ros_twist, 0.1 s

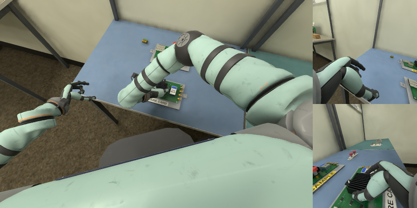R 399 -127 44, 66 -42 -62, -53 -85 1, 34, tips 14 7 105, 12 70 106, 5 37 53. L 401 184 130, 23 -73 -65, -95 -31 0, 42, tips 13 -2 104, 13 -77 105, 5 -36 62. Base. Head -14 63. Camera 85 -13 609, 37 -11 -92, -24 -97 2

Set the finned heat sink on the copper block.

right_twist: {linear: {x: 0.000, y: 0.000, z: 0.000}, angular: {x: 0.00, y: 0.00, z: 0.00}}
right_gripper: {position: 0.038}
right_thumb: {thumb_x: 0.000, thumb_y: -0.033, thumb_z: 0.000}
right_index: {index_x: 0.000, index_y: 0.034, index_z: -0.001}
right_middle: {middle_x: 0.000, middle_y: -0.005, middle_z: 0.020}
left_twist: {linear: {x: 0.000, y: 0.000, z: 0.000}, angular: {x: 0.00, y: 0.00, z: 0.00}}
left_gripper: {position: 0.042}
left_thumb: {thumb_x: 0.000, thumb_y: 0.000, thumb_z: 0.000}
left_index: {index_x: 0.000, index_y: 0.000, index_z: 0.000}
left_middle: {middle_x: 0.000, middle_y: 0.000, middle_z: 0.000}
cmd_vel: {linear: {x: 0.000, y: 0.000}, angular: {z: 0.00}}
head: {pan: 0.00, tilt: 0.00}
